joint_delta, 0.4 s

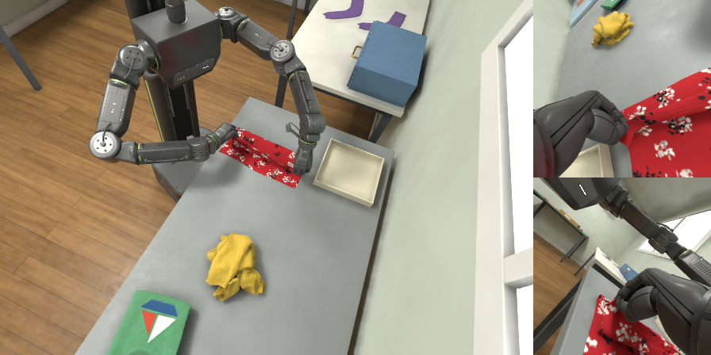R joints 51 51 -68 113 129 -47 -72, 382 -30 856, -11 56 -82, -16 81 57, 0, tips 13 42 101, 18 48 106, 4 47 105, -11 43 103, -23 43 92. L joints 96 8 -116 41 124 -57 -29, 667 61 857, -14 19 -97, -58 78 23, 0, tips 13 -41 100, 14 -52 105, 4 -47 105, -10 -44 102, -24 -45 92. Torso joints 625. Base. Camera 1002 -534 1797, -34 43 -84, 68 73 10

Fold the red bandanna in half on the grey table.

R671440416591329545800500t504523485i498480490m500491496r501499500l500501500 L591695502754504582509500t504478487i503520492m500508496r500500500l501500500 B500500500
